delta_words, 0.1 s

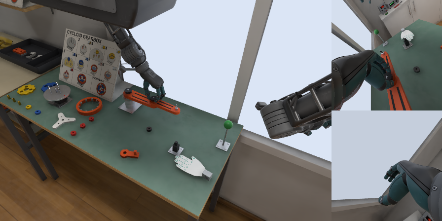R 436 453 459, 53 82 21, 76 -57 32, 55, tips 15 12 124, 24 82 125, 6 81 125, -10 41 66. L -56 636 816, 0 100 0, -90 0 44, 22, tips 18 -26 125, 24 -63 125, 5 -64 124, -11 -43 56. Base. Camera 1555, 0 66 75, 100 0 0

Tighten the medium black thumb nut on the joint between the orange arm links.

R right 0 close 1t500500500i500500500m500500500r500500500 L right 1 up 1 near 1 cw 6 close 15t495482495i499507498m500507497r500500500 B500500500
